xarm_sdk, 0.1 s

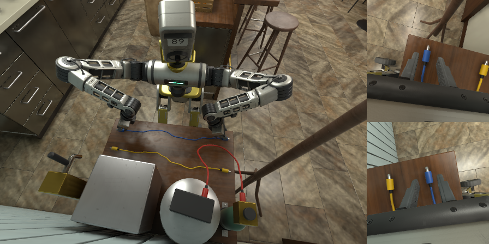R 304 -271 66, 0 -50 -87, -100 0 0, 37. L 302 269 68, 0 50 -86, 100 0 0, 37. Base. Camera 711 83 838, -51 -3 -86, -9 100 1
right.set_servo_cartesian([303.8, -270.7, 66.0, -180.0, -30.0, -90.0])
right.set_gripper_position(286)
left.set_servo_cartesian([302.4, 269.4, 68.2, 180.0, -30.2, 89.9])
left.set_gripper_position(286)
base.move(0.0, 0.0, 0.0)

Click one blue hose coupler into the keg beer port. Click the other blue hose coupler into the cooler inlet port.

right.set_servo_cartesian([304.8, -275.8, 48.0, -179.9, -30.0, -90.0])
left.set_servo_cartesian([302.7, 275.1, 49.7, 180.0, -30.2, 89.9])
base.move(-0.1, 0.0, 0.0)
